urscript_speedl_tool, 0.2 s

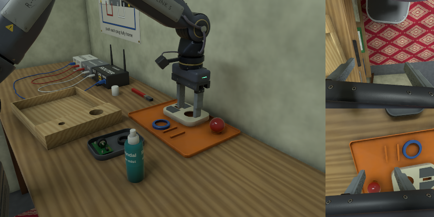R 71 320 697, -1 100 0, -54 -1 84, 64. L -603 155 621, 0 100 0, -90 0 -44, 110. Base. Camera 419, 0 42 91, 100 1 0

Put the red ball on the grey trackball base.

speedl(in_tool([-0.234, -0.080, 0.032, 0.00, 0.00, 0.00]), a=5) # right
rq_move(107) # right
speedl(in_tool([0.000, 0.000, 0.000, 0.00, 0.00, 0.00]), a=5) # left
rq_move(0) # left
set_base([0.000, 0.000, 0.00])
